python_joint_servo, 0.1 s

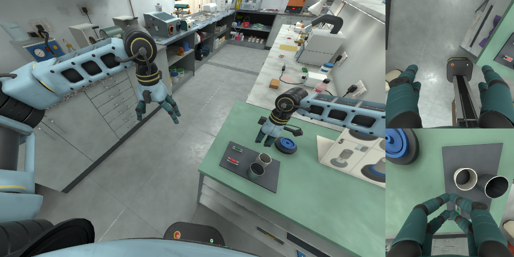R joints 108 51 -120 98 -80 73 68, 493 -256 109, 0 0 -100, -91 43 0, 0, tips 19 -6 131, 19 6 131, -19 6 132, -19 -6 132. L joints 100 46 -83 105 -79 102 -30, 451 169 257, 0 0 -100, 0 -100 0, 112, tips 19 66 131, 19 -66 131, -19 -66 131, -19 66 131. Torso joints 730. Base. Camera 132 9 577, 65 8 -76, 12 -99 0
right.servo_j([1.891, 0.891, -2.099, 1.713, -1.404, 1.271, 1.183])
right.gripper.move(0.000)
right.move_thumb(0.019, -0.006, 0.131)
right.move_index(0.019, 0.006, 0.131)
right.move_middle(-0.019, 0.006, 0.132)
right.move_ring(-0.019, -0.006, 0.132)
left.servo_j([1.751, 0.801, -1.446, 1.827, -1.382, 1.783, -0.515])
left.gripper.move(0.112)
left.move_thumb(0.019, 0.066, 0.131)
left.move_index(0.019, -0.066, 0.131)
left.move_middle(-0.019, -0.066, 0.131)
left.move_ring(-0.019, 0.066, 0.131)
torso.move(0.730)
base.move(0.000, 0.000, 0.000)

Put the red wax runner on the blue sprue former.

right.servo_j([1.892, 0.892, -2.099, 1.716, -1.405, 1.273, 1.186])
right.move_thumb(0.019, -0.003, 0.130)
right.move_index(0.019, 0.000, 0.129)
right.move_middle(-0.019, 0.000, 0.129)
right.move_ring(-0.019, 0.000, 0.129)
